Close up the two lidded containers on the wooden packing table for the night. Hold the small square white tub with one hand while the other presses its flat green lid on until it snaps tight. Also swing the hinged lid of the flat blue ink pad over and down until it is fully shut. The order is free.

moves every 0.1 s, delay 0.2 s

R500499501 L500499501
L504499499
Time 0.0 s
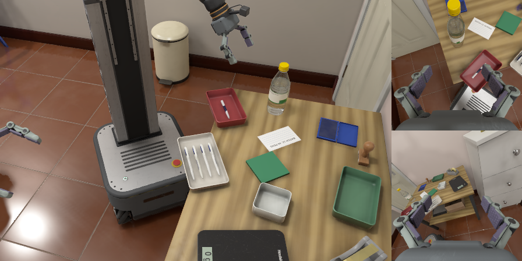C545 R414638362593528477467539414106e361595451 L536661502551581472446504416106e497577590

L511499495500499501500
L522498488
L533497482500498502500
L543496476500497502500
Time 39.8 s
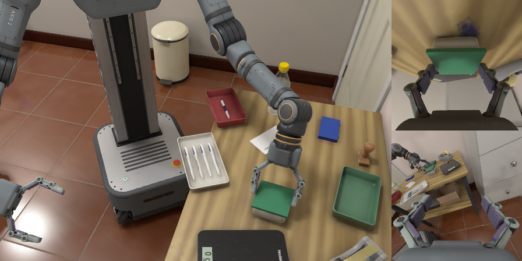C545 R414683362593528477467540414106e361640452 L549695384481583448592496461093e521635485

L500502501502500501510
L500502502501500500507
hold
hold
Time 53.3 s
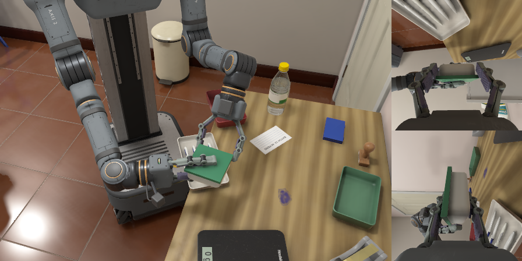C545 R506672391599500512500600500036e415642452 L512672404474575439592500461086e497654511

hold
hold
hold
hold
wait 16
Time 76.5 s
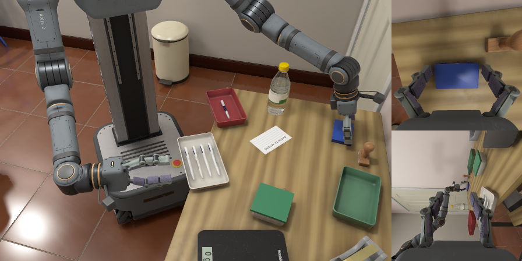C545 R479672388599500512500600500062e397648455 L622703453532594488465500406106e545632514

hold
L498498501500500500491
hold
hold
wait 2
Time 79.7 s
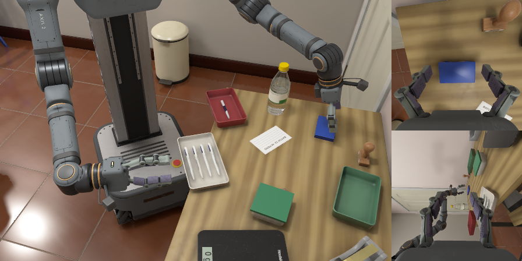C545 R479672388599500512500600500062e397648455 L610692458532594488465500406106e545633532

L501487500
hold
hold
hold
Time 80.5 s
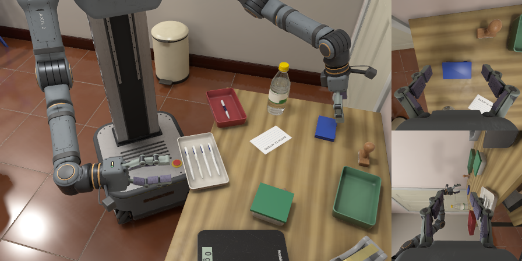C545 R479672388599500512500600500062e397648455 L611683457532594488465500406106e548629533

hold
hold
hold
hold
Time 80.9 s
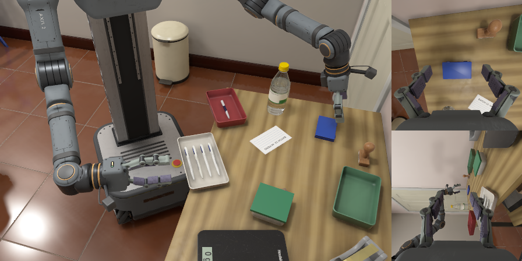C545 R479672388599500512500600500062e397648455 L611683457532594488465500406106e548629533

done
